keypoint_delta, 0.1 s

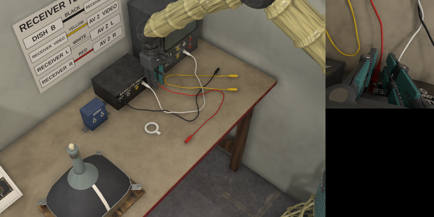R -63 1061 1031, 5 100 -5, -68 0 -73, 22. Base. Camera 1119, -2 77 64, 100 3 0

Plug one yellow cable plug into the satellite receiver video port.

R508490496500501498499501499 B500500500
